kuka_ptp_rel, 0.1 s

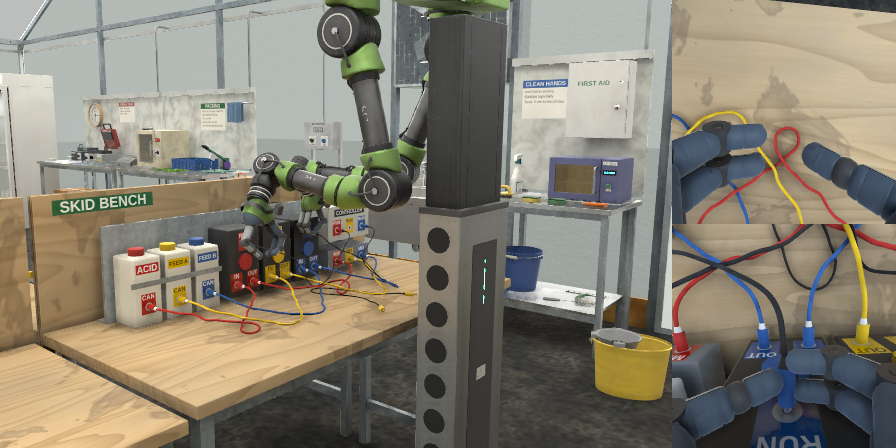R joints -21 15 81 -39 -107 -80, 522 -122 169, -3 -1 -100, -5 100 0, 3, tips 0 -9 126, 12 10 130, -12 12 130. L joints 10 -21 123 -43 -103 -115, 262 334 203, -25 0 -97, 0 100 0, 24, tips 0 21 130, 12 -20 130, -12 -20 130. Torso joints 830. Base. Camera -920 1420 546, 65 -74 -16, -75 -66 0

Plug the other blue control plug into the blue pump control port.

R: PTP_REL {A1 0.19, A2 0.85, A3 -1.08, A4 0.02, A5 0.29, A6 -0.01}
R: GRIP(0.0)
L: GRIP(23.9)
